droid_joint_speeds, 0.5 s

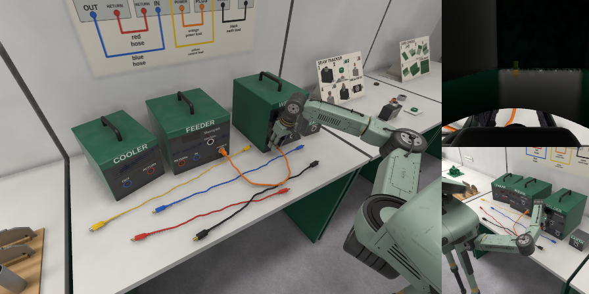R joints 70 99 -81 102 94 -85 32, 754 -157 912, 23 0 -97, 1 -100 0, 36. Torso joints 621. Base. Camera 176 449 1552, 68 -37 -63, -48 -88 0

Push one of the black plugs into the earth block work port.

[0.08, 0.15, 0.16, 0.03, 0.15, -0.13, 0.16, 0.70, 0.000, 0.000, 0.000, 0.000]
